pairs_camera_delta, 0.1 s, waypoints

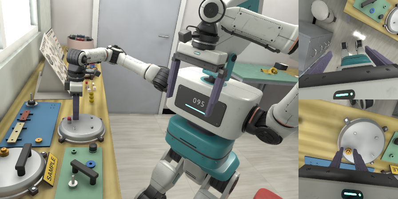R -325 66 946, -16 90 42, 30 45 -84, 38. L 117 8 642, -16 89 42, -73 -39 56, 128. Base. Camera 1360, 16 -89 -42

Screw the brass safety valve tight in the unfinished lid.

R: position x=+0 y=+0 z=+0 rotation rx=+4.4 ry=-24.1 rz=-11.3 | L: position x=+0 y=+0 z=+0 | base forward=+0 left=+0 turn_left=+0.0
